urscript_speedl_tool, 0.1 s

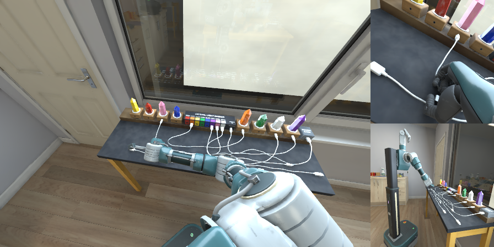R -190 698 409, -25 97 5, 11 -2 99, 10, tips 18 30 106, 18 65 108, 7 44 74, -10 40 66, -21 39 60. Base. Head -35 48. Camera 694, 0 75 67, 100 0 0

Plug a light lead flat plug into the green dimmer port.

speedl(in_tool([-0.040, -0.005, -0.010, 0.00, 0.00, 0.00]), a=5)
rq_move(228)
set_thumb([0.000, 0.000, 0.000])
set_index([0.000, 0.000, 0.000])
set_middle([0.000, 0.000, 0.000])
set_ring([0.000, 0.000, 0.000])
set_little([0.000, 0.000, 0.000])
set_base([0.000, 0.000, 0.00])
set_head([0.00, 0.00])
